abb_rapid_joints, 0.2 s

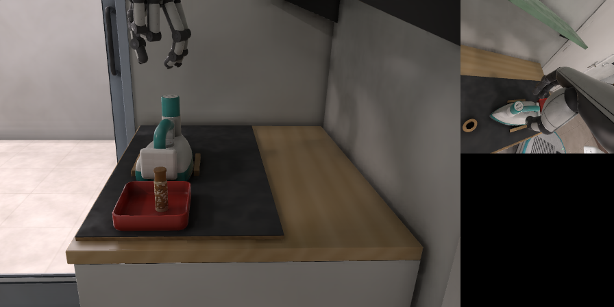R joints -9 27 79 -67 98 76, 683 -37 1046, 1 0 -100, 3 -100 0, 64, tips 21 24 176, 34 109 178, 9 110 178, -14 57 94, -30 56 84. Torso joints 492. Base. Camera 84 -648 1157, 76 54 -36, 58 -81 1
MoveAbsJ [-9.1,27.0,78.5,-67.1,98.0,75.9], vmax, fine, tool0;
g_MoveTo 64.2;
Set_thumb [21.3,24.0,176.4];
Set_index [34.1,109.4,177.6];
Set_middle [8.7,109.6,177.5];
Set_ring [-14.2,56.7,93.8];
Set_little [-30.1,55.5,84.3];
Set_torso [492.5];
Set_base [0.0,0.0,0.0];

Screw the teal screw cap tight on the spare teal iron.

MoveAbsJ [-10.0,20.9,86.7,-66.7,96.9,78.1], vmax, fine, tool0;
g_MoveTo 68.4;
Set_thumb [21.3,22.0,176.4];
Set_index [34.1,111.2,177.6];
Set_middle [8.6,111.3,177.5];
Set_ring [-14.3,56.6,93.7];
Set_little [-29.7,55.5,83.9];
Set_base [0.1,0.1,0.0];
